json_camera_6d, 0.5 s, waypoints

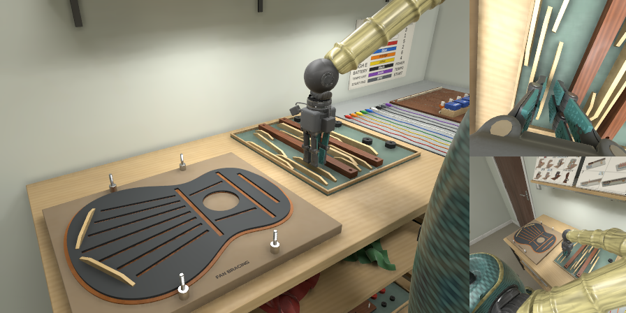R 227 2 1005, 3 90 44, 84 -26 47, 16. Base. Camera 501, -2 -89 -45
{"arm": {"position": [0.227, 0.002, 1.005], "rotation": [-0.537, -0.361, 0.763, 0.843, -0.261, 0.470], "gripper": 0.016}, "base": [0.000, 0.000, 0.000]}

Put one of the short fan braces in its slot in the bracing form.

{"arm": {"position": [0.227, 0.015, 1.012], "rotation": [-0.536, -0.364, 0.762, 0.844, -0.259, 0.471], "gripper": 0.016}, "base": [0.000, 0.000, 0.000]}
